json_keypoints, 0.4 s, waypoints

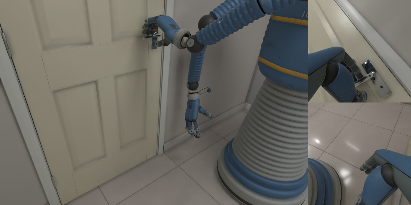R 335 -317 393, -57 21 -79, 80 33 -49, 154, tips 26 -17 196, 37 167 198, 7 168 200, -22 168 194. L 695 -454 1017, 25 -81 -54, -10 53 -84, 41, tips 26 -41 198, 37 -108 200, 7 -108 199, -22 -109 194. Camera 1195 566 1265, -39 -77 -51, -90 44 3
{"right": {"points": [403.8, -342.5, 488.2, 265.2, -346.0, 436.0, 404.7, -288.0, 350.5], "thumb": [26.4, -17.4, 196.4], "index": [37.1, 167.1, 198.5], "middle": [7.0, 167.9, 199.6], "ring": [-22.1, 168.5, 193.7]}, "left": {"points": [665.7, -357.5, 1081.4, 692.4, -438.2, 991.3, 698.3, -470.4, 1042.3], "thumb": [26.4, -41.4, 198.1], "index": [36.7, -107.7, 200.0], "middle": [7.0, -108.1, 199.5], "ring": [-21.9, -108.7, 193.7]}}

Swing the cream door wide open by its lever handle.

{"right": {"points": [403.7, -342.5, 488.2, 265.1, -345.9, 436.2, 404.4, -287.7, 350.6], "thumb": [26.3, -17.3, 196.4], "index": [37.1, 167.0, 198.5], "ring": [-22.1, 168.4, 193.7]}, "left": {"points": [668.9, -370.6, 1073.0, 698.4, -455.8, 990.9, 702.7, -478.5, 1027.4], "thumb": [26.5, -49.3, 198.1], "index": [36.7, -97.1, 200.0], "middle": [7.0, -99.2, 199.5], "ring": [-21.8, -99.9, 193.7]}}
